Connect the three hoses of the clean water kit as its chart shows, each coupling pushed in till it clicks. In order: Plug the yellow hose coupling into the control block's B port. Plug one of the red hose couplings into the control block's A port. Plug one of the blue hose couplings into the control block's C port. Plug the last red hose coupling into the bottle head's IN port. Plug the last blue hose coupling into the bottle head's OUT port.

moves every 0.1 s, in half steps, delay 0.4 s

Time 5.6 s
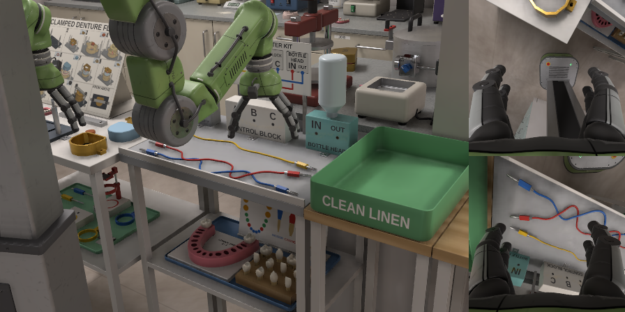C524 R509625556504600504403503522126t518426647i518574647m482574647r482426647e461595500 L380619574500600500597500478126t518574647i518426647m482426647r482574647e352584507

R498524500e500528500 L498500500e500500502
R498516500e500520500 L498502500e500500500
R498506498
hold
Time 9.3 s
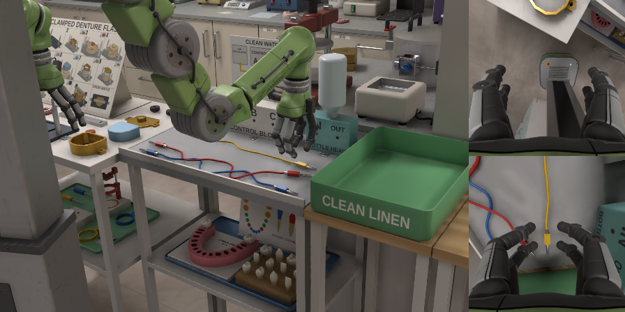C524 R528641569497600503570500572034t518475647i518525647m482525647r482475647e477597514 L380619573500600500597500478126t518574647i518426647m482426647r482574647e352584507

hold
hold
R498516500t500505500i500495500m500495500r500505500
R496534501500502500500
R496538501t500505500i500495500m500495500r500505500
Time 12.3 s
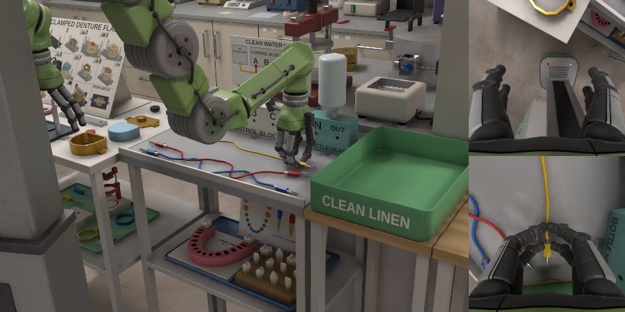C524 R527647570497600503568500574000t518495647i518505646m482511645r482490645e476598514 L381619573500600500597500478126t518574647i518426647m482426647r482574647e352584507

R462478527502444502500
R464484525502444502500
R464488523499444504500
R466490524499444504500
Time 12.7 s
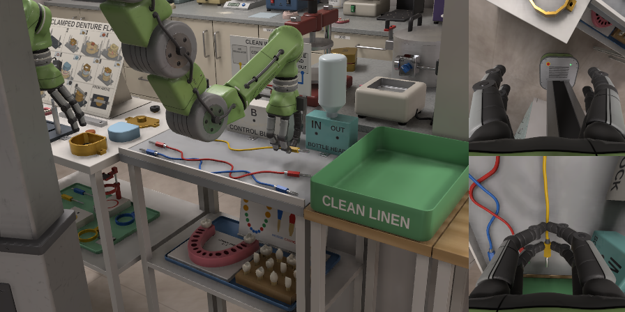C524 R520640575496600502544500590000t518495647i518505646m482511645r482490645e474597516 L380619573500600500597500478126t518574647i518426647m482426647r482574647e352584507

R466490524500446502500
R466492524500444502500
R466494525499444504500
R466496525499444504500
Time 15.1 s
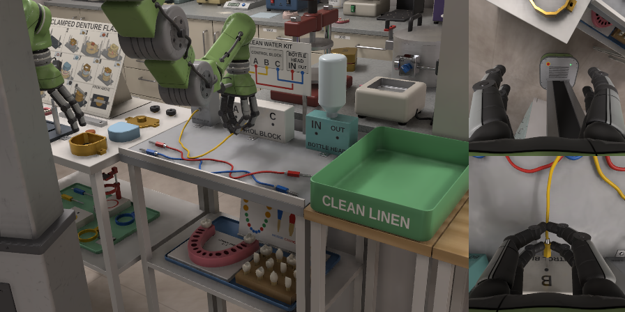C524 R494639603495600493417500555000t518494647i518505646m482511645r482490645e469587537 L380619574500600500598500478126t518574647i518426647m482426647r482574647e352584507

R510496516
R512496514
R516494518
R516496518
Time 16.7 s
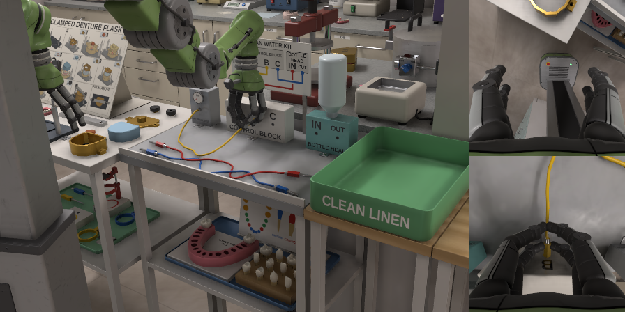C524 R499639610495600493417500556000t518494647i518505646m482511645r482490645e473580543 L380619574500600500598500478126t518574647i518426647m482426647r482574647e352584507

R498498498t500542463i500449446m500449453r500550453
R500498498t500521483i500469476m500468479r500531479
Rt500492497i500504497m500500498r500499498
R500496498t500481500i500520501m500514502r500485502
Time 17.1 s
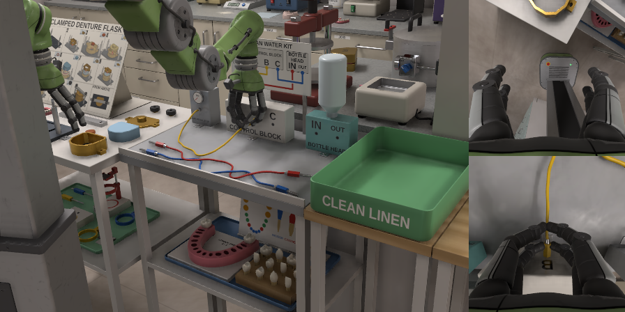C524 R499639610495600493417500555000t518494647i518505646m482511645r482490645e472581543 L380619574500600500598500478126t518574647i518426647m482426647r482574647e352584507

R498494498t500480501i500524502m500515502r500483502
R496488497t500485502m500516502r500484502
R485474492t500495500i500508501m500506501r500494501
R467458487500498500500t500501500i500501500m500501500
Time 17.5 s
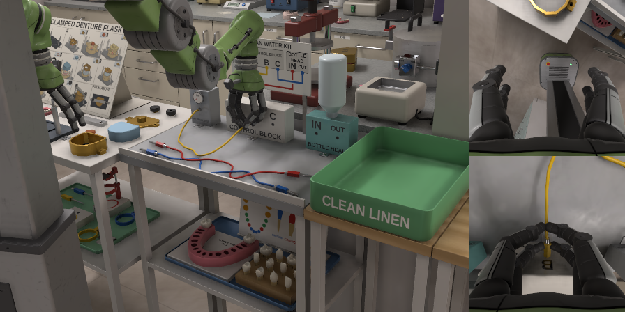C524 R499639610495600493417500555004t518488645i518508644m482514645r482487645e473580543 L380619573500600500598500478126t518574647i518426647m482426647r482574647e352584507

R447458488500482500500i500498500m500498500r500502500
R433464488500466500500
R433476490500456500500
R436486493500450500500
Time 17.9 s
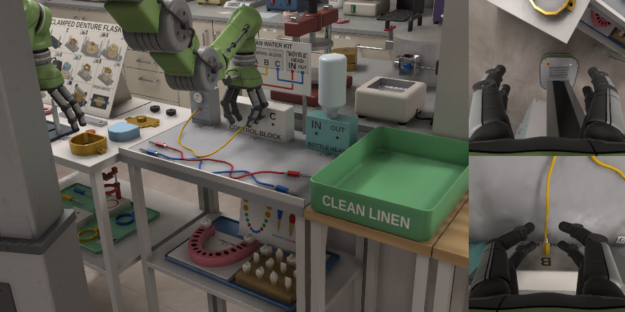C524 R496634609496600493416500555037t518474647i518527647m482527647r482473647e471582542 L381619573500600500597500478126t518574647i518426647m482426647r482574647e352584507

R440490494500448500500
R446494494500448500500
R448498495500448500500
R448498495500448500500
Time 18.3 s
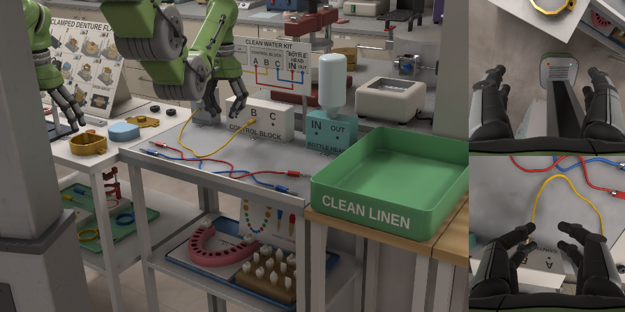C524 R482628607498600493404500527034t518475647i518525647m482526647r482474647e464586540 L380619573500600500597500478126t518574647i518426647m482426647r482574647e352584507

R449500493502448500500
R450502493502448500500
R450504495500448500500
R448506497500450502500
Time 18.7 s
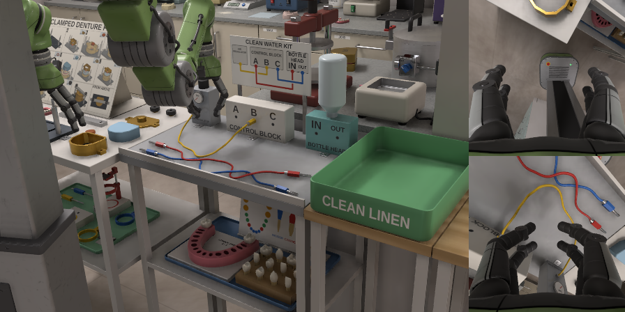C524 R471628607502600493401501487034t518475647i518525647m482526647r482474647e458588538 L380619573500600500597500478126t518574647i518426647m482426647r482574647e352584507

R446512494502450502500
R446516494502450502500
R444524494502450500500
R446534494502454500500
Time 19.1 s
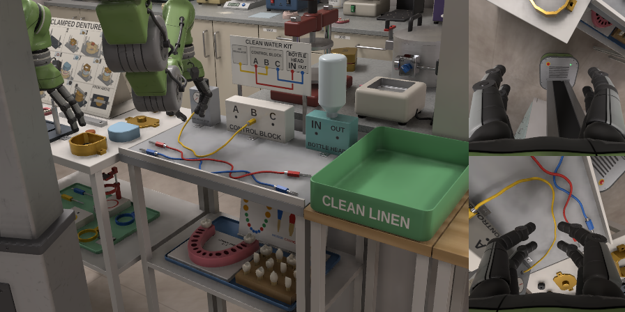C524 R458629606504600495416500446034t518475647i518525647m482526647r482475647e452590536 L380619573500600500597500478126t518574647i518426647m482426647r482574647e352584507

R458540496500470502500
R476538499500486502500
R490522499
R498506498502498500500
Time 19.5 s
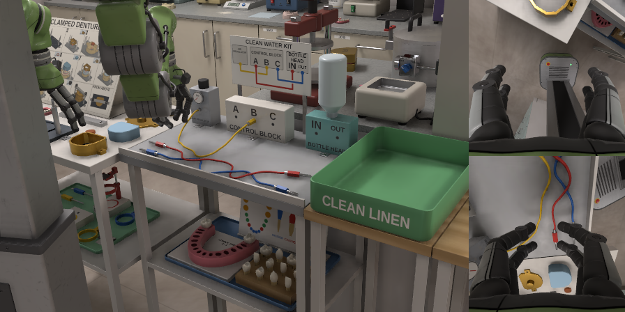C524 R448635606505600498438501422034t518475647i518525647m482526647r482475647e447592532 L380619573500600500597500478126t518574647i518426647m482426647r482574647e352584507

hold
R501498496
hold
hold
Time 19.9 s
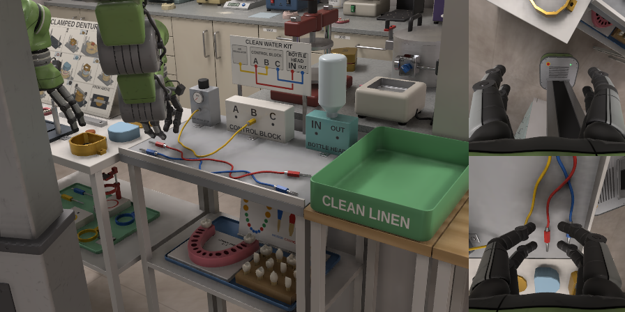C524 R444640606504600498444500417034t518475647i518525647m482526647r482475647e446593531 L380619574500600500597500478126t518574647i518426647m482426647r482574647e352584507

hold
R502498498
hold
hold
hold
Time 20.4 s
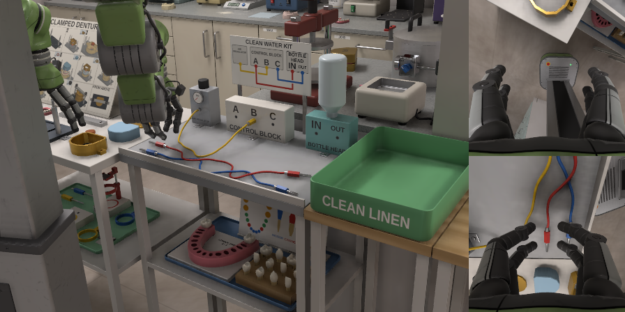C524 R444640605504600498444501417034t518475647i518525647m482526647r482475647e446593531 L380619573500600500597500478126t518574647i518426647m482426647r482574647e352584507

R503516494500502500500t500505500i500495500m500494500r500505500
R505534493500506502500
R505540493t500506500i500495500m500494500r500505500
R505534495500502500500t500505500i500495500m500494500r500505500
R503522496500502500500t500505500i500495500m500494500r500505500
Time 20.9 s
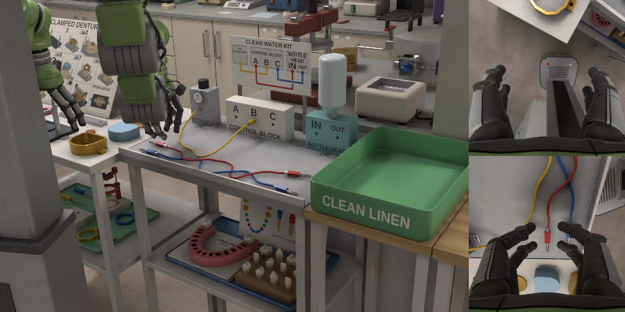C524 R445640606504600498443501418034t518475647i518525647m482526647r482475647e446594531 L380619573500600500597500478126t518574647i518426647m482426647r482574647e352584507

R500510498t500505500i500495500m500494500r500505500
R500504498t500505500i500495500m500494500r500505500
Rt500505500i500495500m500494500r500505500
Rt500505500i500495500m500494500r500505500
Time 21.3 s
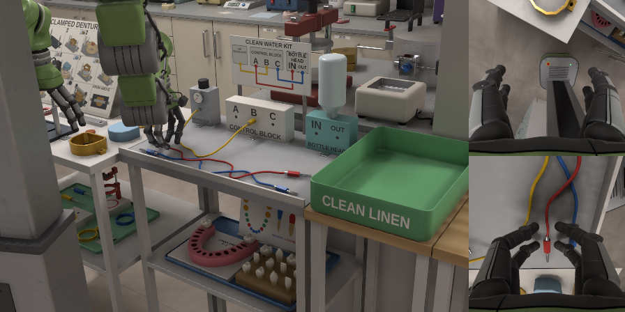C524 R446649604503600497441500419021t518482647i518519647m482518647r482481647e447595529 L380619573500600500597500478126t518574647i518426647m482426647r482574647e352584507

Rt500505500i500495500m500498500r500503500
Rt500505500i500495500m500499499r500500499
Rt500505500i500495500r500500499
Rt500505500i500495500
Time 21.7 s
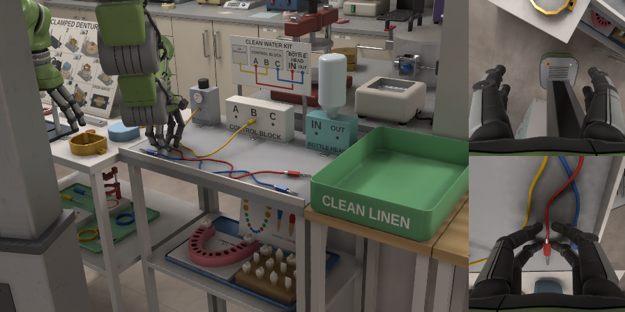C524 R445649604503600497441500419009t518488647i518513647m482513647r482486647e447595529 L380619573500600500597500478126t518574647i518426647m482426647r482574647e352584507

Rt500506500i500494500
Rt500507499i500493499m500499500
Ri500492499
R501502496t500521488i500470483m500473487r500526488
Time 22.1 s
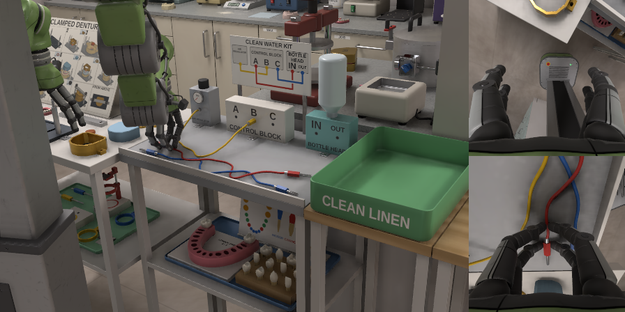C524 R445649605503600497441500419000t518493647i518509647m482513647r482486647e447595529 L380619573500600500597500478126t518574647i518426647m482426647r482574647e352584507

Rt500537472i500450458m500453464r500547466
Rt500547455i500442432m500444441r500556443
Rt500546456i500443433m500446442
Rt500542460i500445435r500554445
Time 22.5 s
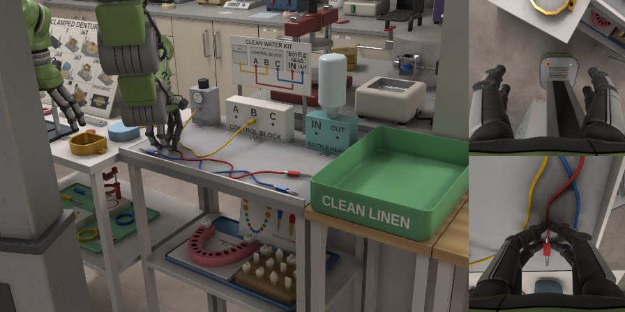C524 R445649605503600497441500419000t518495649i518509649m482513647r482486647e447595529 L380619573500600500597500478126t518574647i518426647m482426647r482574647e352584507

Ri500444435m500446444
Rt500539463
R501496496
R507478497500506500500
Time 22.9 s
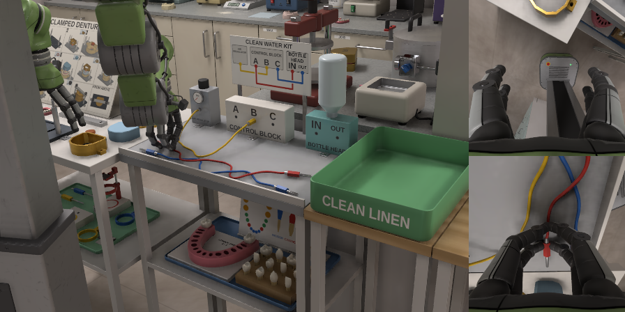C524 R446650605503600497441500419000t519501645i518508648m482510646r482489645e447595529 L380619574500600500597500478126t518574647i518426647m482426647r482574647e352584507

R514458500500516500500
R524454501500532498500
R532460501498546498500
R534468501496552497500t500538465
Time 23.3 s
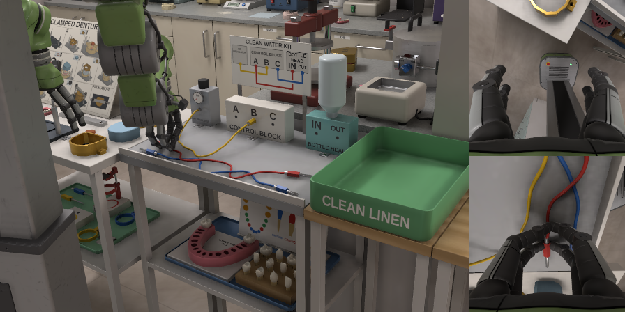C524 R446648604503600497439500421000t519502643i518509648m482510646r482489645e447595529 L380619573500600500597500478126t518574647i518426647m482426647r482574647e352584507

R536476503496554497500
R536484501496556499500
R536488501496556499500
R536490503496554497500
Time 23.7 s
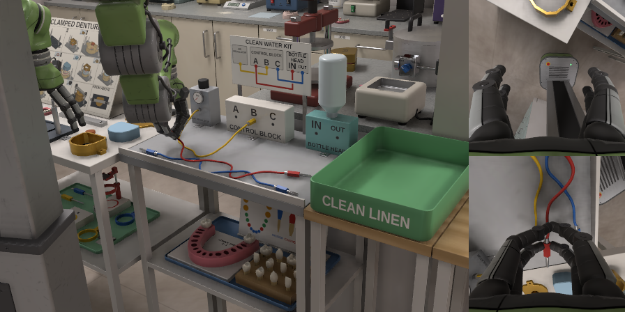C524 R452639605503600495418500443000t519502643i518510648m482510646r482489645e449593532 L380619573500600500597500478126t518574647i518426647m482426647r482574647e352584507

R536492503496554497500r500554446
R536492503498556500500
R538496501498556500500
R540498504498554500500
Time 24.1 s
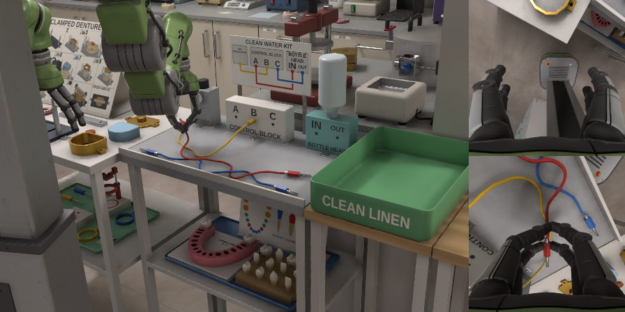C524 R460637605501600491402500482000t519502643i518509648m482510646r482489645e453590536 L380619574500600500597500478126t518574647i518426647m482426647r482574647e352584507

R540500506496554501500
R543502508496554501500
R547506513498550502500
R542510516500536500500
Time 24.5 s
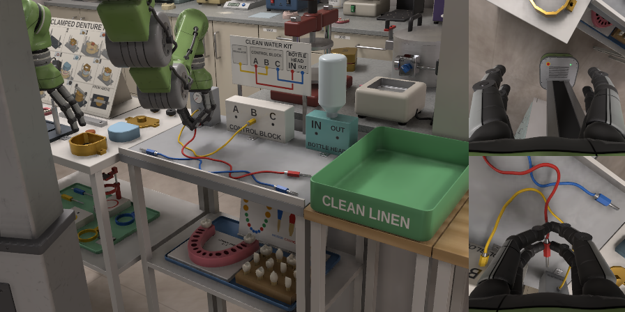C524 R469636606497599489403500524000t519502643i518509648m482510646r482489645e458588538 L380619573500600500597500478126t518574647i518426647m482426647r482574647e352584507

R534512517500520500500
R519508509
hold
hold
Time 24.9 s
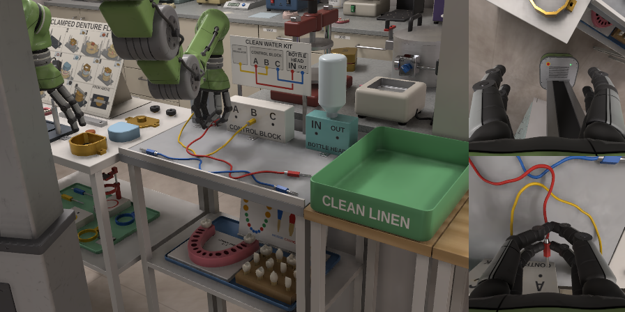C524 R478638610492599489418500557000t519502643i518509648m482510646r482489645e464584542 L380619573500600500597500478126t518574647i518426647m482426647r482574647e352584507

R498498498
hold
hold
R503496505
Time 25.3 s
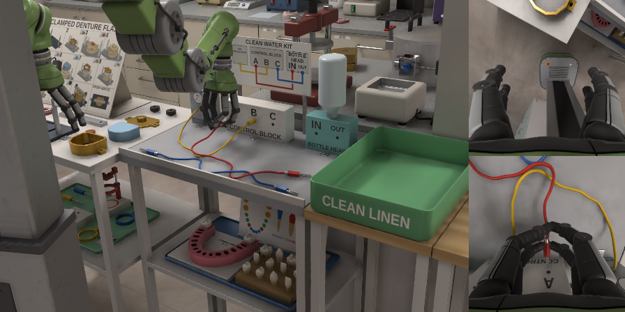C524 R481639611491599489419500559000t519502643i518510648m482510646r482489645e465582544 L380619573500600500597500478126t518574647i518426647m482426647r482574647e352584507

R507496511
R506496513
R507498511
R509498509
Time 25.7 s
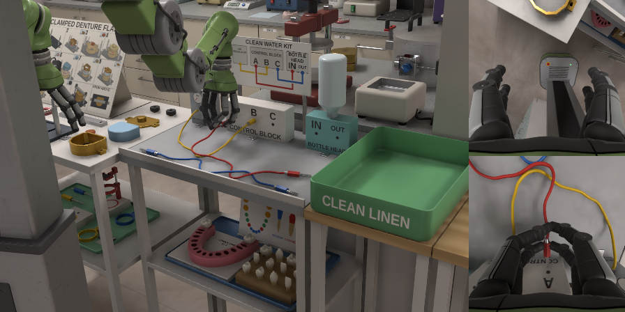C524 R481639612492599489419500559000t519502643i518510648m482510646r482489645e465581544 L380619573500600500597500478126t518574647i518426647m482426647r482574647e352584507

R510496512
R510498514
R512498514502498498500
R514496516t500537464i500442435
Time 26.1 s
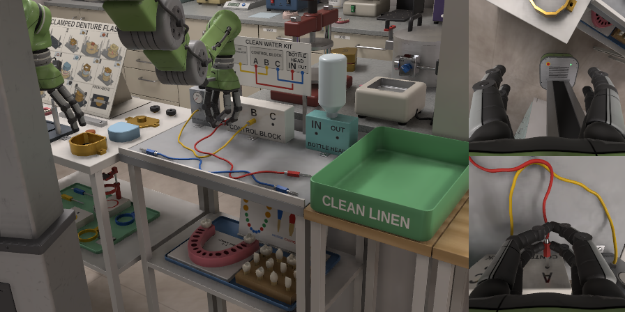C524 R483639615492599489419500559000t519502643i518510648m482510646r482489645e467578547 L380619573500600500597500478126t518574647i518426647m482426647r482574647e352584507

R517494523505500497500t500534470i500445444m500449452r500551454
R515496520t500536467i500443439m500447448r500553450
R521492525t499537465i500442435m500446444r500554446
R524492528
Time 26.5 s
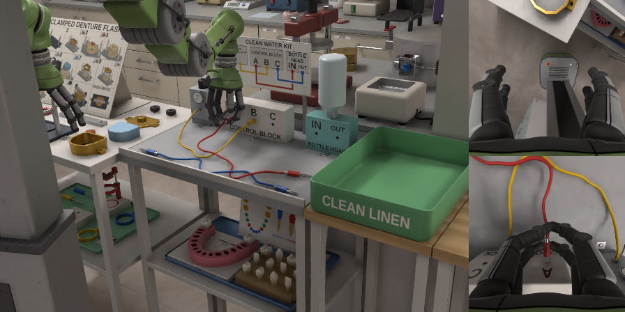C524 R485639618492599489419500559000t519502643i518510648m482510646r482489645e468574551 L380619573500600500597500478126t518574647i518426647m482426647r482574647e352584507

R519496525
R510498512t500538465
R507498505
R502498500
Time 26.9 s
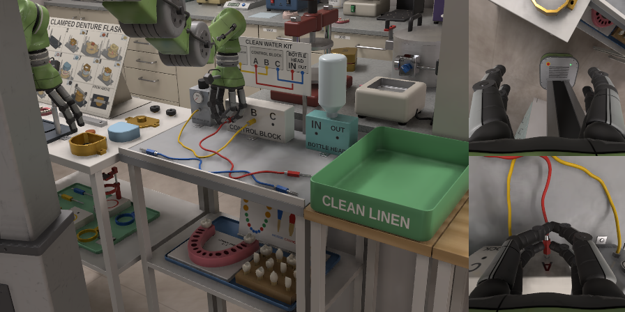C524 R487638620492599489419500559000t518503643i518510648m482510645r482489645e470569554 L380619573500600500598500478126t518574647i518426647m482426647r482574647e352584507

R499500496
R499500496
hold
hold
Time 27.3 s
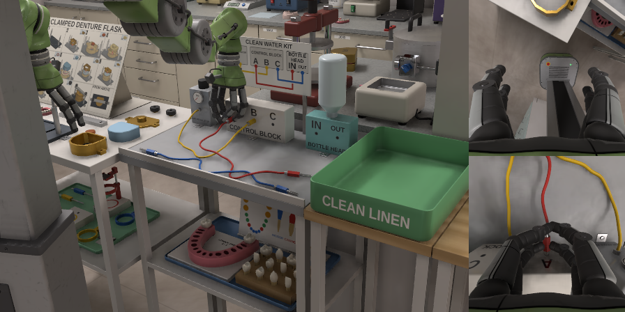C524 R487639620493599490419500559000t518503643i518510648m482510645r482489645e469571553 L380619573500600500598500478126t518574647i518426647m482426647r482574647e352584507

R500500498t500534470i500444443m500449452r500551453
R502500502t500514489i500463473m500467478r500533479
Rt500486501i500497495m500498498r500502498
Rt500476503i500513499m500512501r500490502
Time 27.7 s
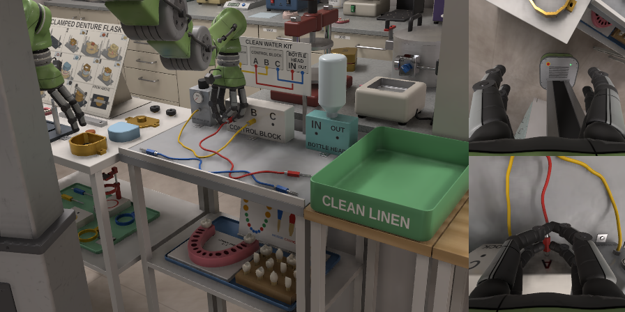C524 R487639620493599490419500559000t518503643i518510648m482510645r482489645e469572552 L380619574500600500598500478126t518574647i518426647m482426647r482574647e352584507

R502500500i500516500m500513501r500488502
Ri500514502m500514501r500488502
Rm500506501r500495501
Rm500501500
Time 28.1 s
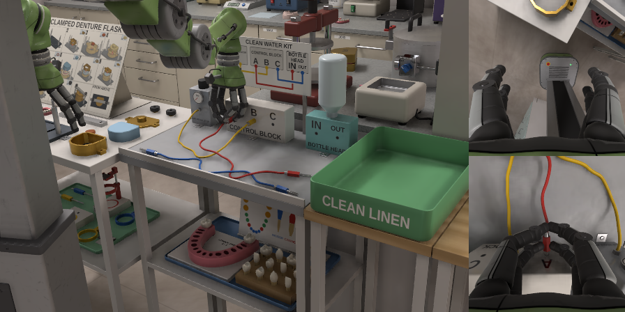C524 R487639620493599491419500559001t518491644i518508644m482513645r482486645e469571552 L380619573500600500597500478126t518574647i518426647m482426647r482574647e352584507

Rm500498500r500502499
hold
hold
hold
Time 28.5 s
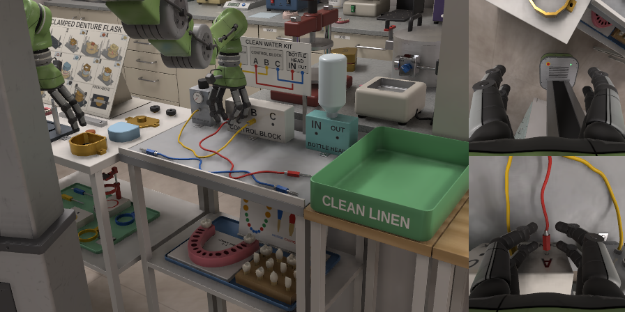C524 R487639620493599490419500559028t518478647i518522646m482524647r482477647e469571552 L380619574500600500597500478126t518574647i518426647m482426647r482574647e352584507

R497502493504500499500t500505500i500495500m500495500r500504500
R492504485510500497500
R489504480512502498500t500505500m500495500
R489502480512502498500t500505500i500495500m500495500r500504500
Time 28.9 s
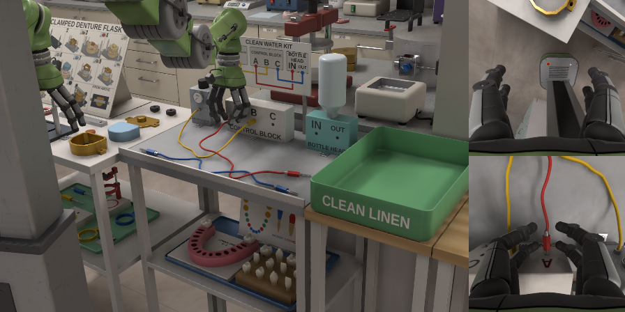C524 R487639620493599490419500559028t518478647i518522646m482522647r482478646e469571552 L380619573500600500597500478126t518574647i518426647m482426647r482574647e352584507

Rt500505500i500495500m500495500r500504500
R497500495t500505500m500495500r500504500
Rt500505500i500495500m500495500r500504500
Rt500505500i500495500m500495500r500504500
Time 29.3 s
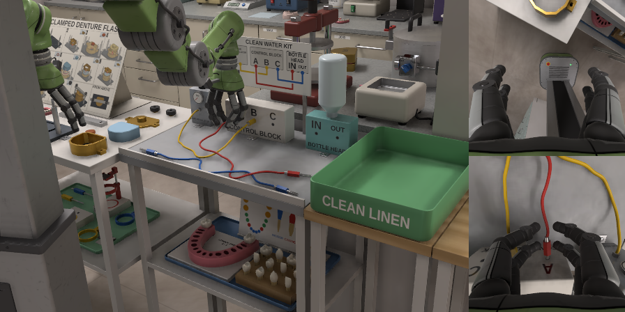C524 R485640617495600499420496560017t518484647i518517646m482517647r482482646e466582544 L380619573500600500598500478126t518574647i518426647m482426647r482574647e352584507

Rt500505500i500495500m500499500r500504500
Rt500505500i500495500r500499500
Rt500505500i500494500
Rt500506499
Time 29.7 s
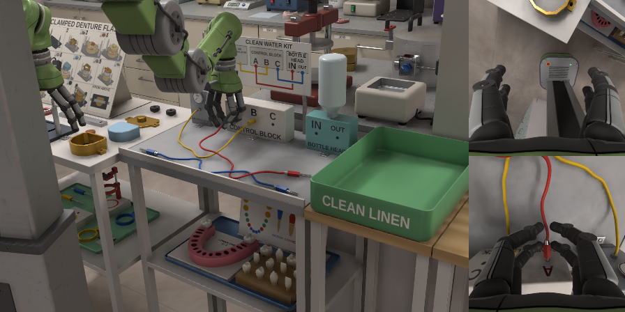C524 R485640617495600499420496559005t518490647i518511647m482513647r482486647e466582543 L380619574500600500597500478126t518574647i518426647m482426647r482574647e352584507

Rt500507499i500492499
Rt500511495i500485493m500486495r500512496
Rt500530481i500460472m500461476r500538478
Rt500544464i500445445m500447451r500553454
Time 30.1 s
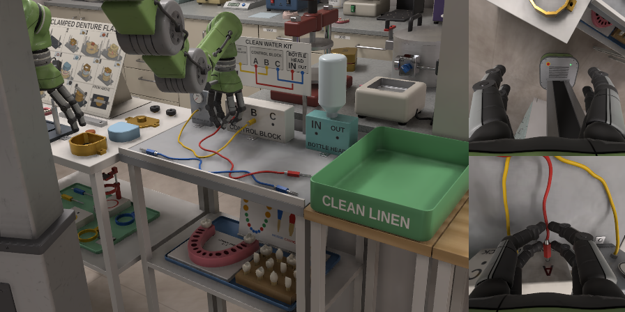C524 R485640617495600499420496559001t518492648i518509648m482513647r482485647e466582543 L380619573500600500597500478126t518574647i518426647m482426647r482574647e352584507

Rt500547457i500443434m500445441r500555444
Rr500554445
Rt499545459i500443435m500445442
Rt499542462i500446440
Rr500553446
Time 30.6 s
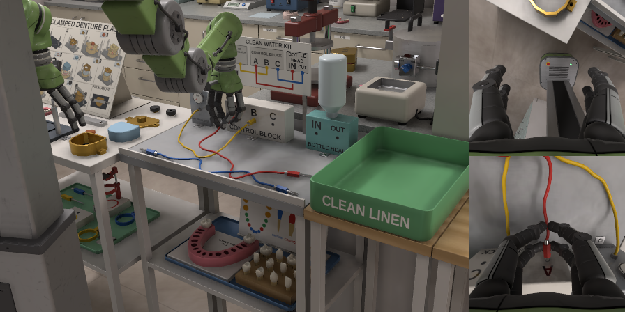C524 R485640617495600499420496559000t519494647i518508648m482510646r482489645e466582543 L380619574500600500597500478126t518574647i518426647m482426647r482574647e352584507

hold
R500494500498502502500
R502492500495502505500
R504492503497502506500
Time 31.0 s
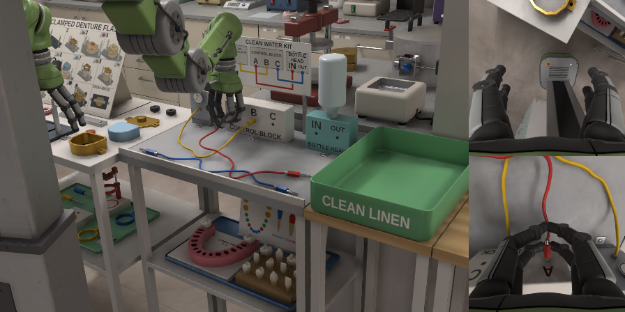C524 R485640617495600499420496559000t519497645i518506646m482510646r482489645e466582543 L380619573500600500597500478126t518574647i518426647m482426647r482574647e352584507

R505494507m500445443
R507494507
R509492509
R511494510
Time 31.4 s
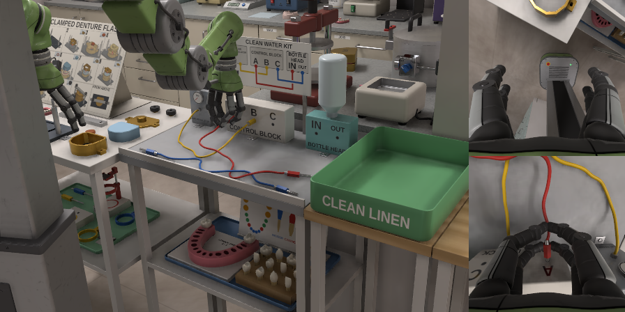C524 R485640617492600497420495560000t519497645i518506646m482510646r482489645e467580545 L380619573500600500597500478126t518574647i518426647m482426647r482574647e352584507

hold
hold
hold
hold
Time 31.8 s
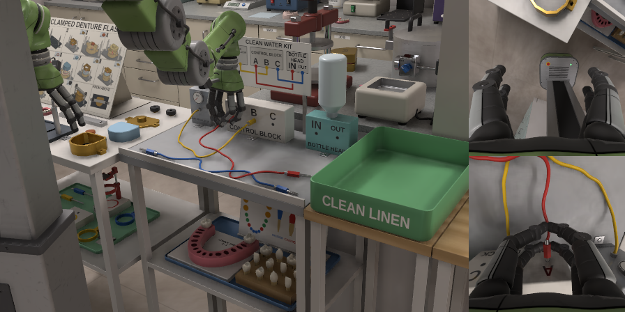C524 R485640617491599496421495561000t519497645i518506646m482510646r482489645e468578547 L380619573500600500597500478126t518574647i518426647m482426647r482574647e352584507

R511490510
R510488512
R512488512
R514488514
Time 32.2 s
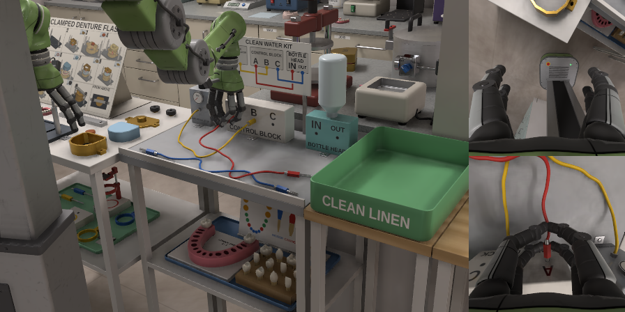C524 R485640617491599496421495561000t519497645i518506646m482510646r482489645e468578547 L380619573500600500598500478126t518574647i518426647m482426647r482574647e352584507

hold
hold
hold
hold
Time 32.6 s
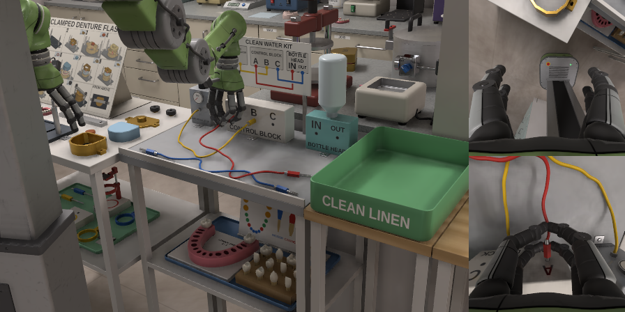C524 R485639618490599496421495561000t519497645i518506646m482510646r482489645e468578547 L380619573500600500597500478126t518574647i518426647m482426647r482574647e352584507

hold
R516488516
hold
R518486519
R519486521
hold
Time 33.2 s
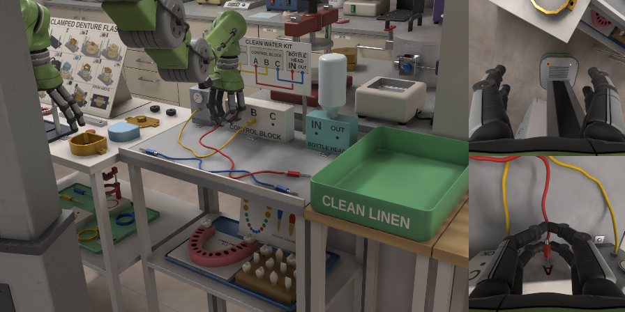C524 R485639618490599495421495561000t519497645i518506646m482510646r482489645e468577547 L380619573500600500597500478126t518574647i518426647m482426647r482574647e352584507

R519486521505500497500
hold
hold
hold
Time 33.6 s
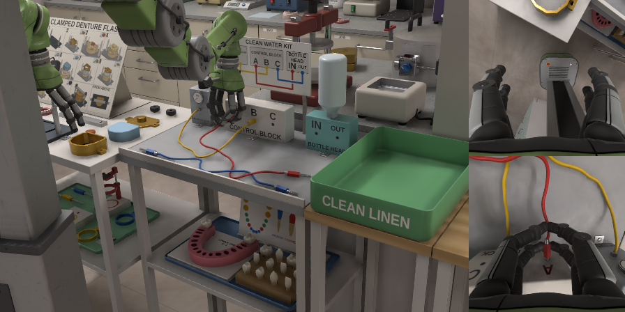C524 R485639618490599495421495561000t519497645i518506646m482510646r482489645e469577548 L380619573500600500598500478126t518574647i518426647m482426647r482574647e352584507

R519486521
R521486523
R523484525
R523484525
hold
R523484525
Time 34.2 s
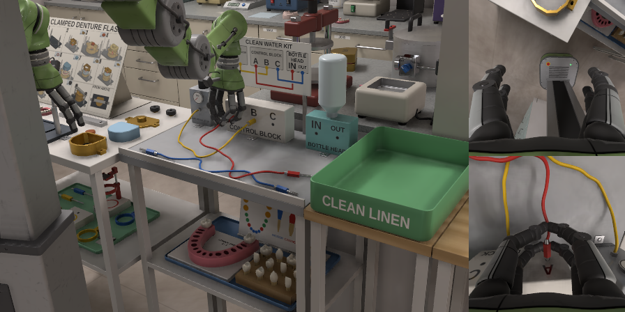C524 R485639618490599495421495561000t519497645i518506646m482510646r482489645e469576549 L380619573500600500597500478126t518574647i518426647m482426647r482574647e352584507

hold
hold
hold
R525484526
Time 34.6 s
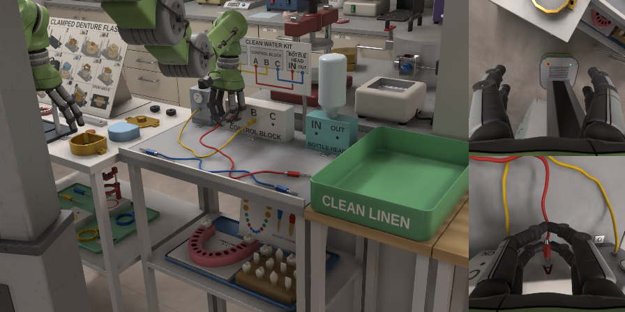C524 R485639618490599494421495561000t519497645i518506646m482510646r482489645e469575549 L380619573500600500597500478126t518574647i518426647m482426647r482574647e352584507

R524486528509500493500
hold
R522486527509498493500
hold
